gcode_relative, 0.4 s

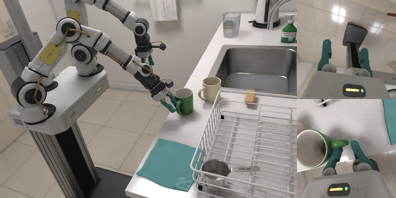R 523 87 69, 62 -4 -78, -6 -100 0, 21. L 342 253 153, 0 0 -100, 0 -100 0, 72. Camera 864 -692 690, -42 72 -55, 90 41 -15

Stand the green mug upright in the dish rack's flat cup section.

T1 G91 G1 X8.1 Y-1.0 Z-9.4
